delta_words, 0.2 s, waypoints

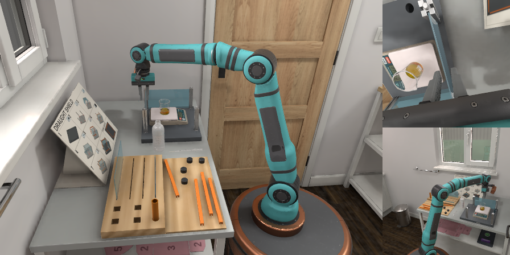R -221 614 1354, 0 100 0, -99 0 -11, 20. Base. Camera 1572, 1 50 87, 100 -2 0

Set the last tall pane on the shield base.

R left 4 up 22 near 53 tipaway 0 B500500500
